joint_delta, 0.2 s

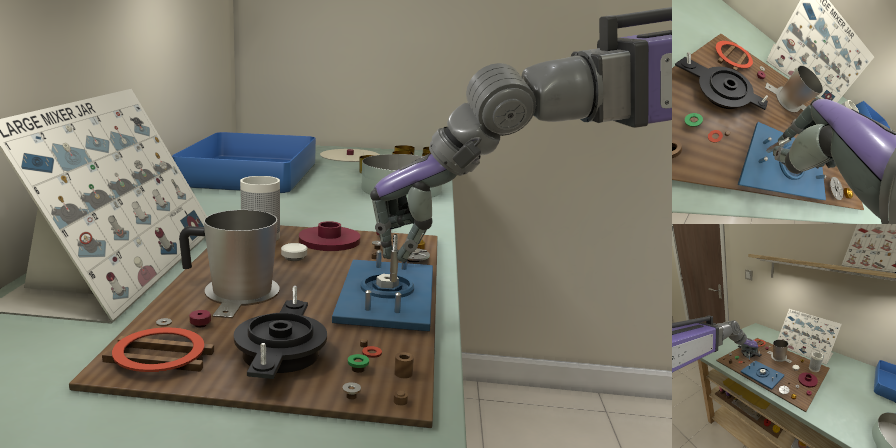R joints -13 81 17 -21 -49 37, 640 95 114, 0 0 -100, 97 -26 0, 0, tips 15 41 122, 16 60 122, 7 33 72, -8 28 64, -17 31 56. Torso joints 694. Base. Camera 600 928 406, 14 -94 -30, -99 -15 2

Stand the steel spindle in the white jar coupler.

R561499500536521427501t502515493i502486496m500500499r500500499l500500501 B500500500
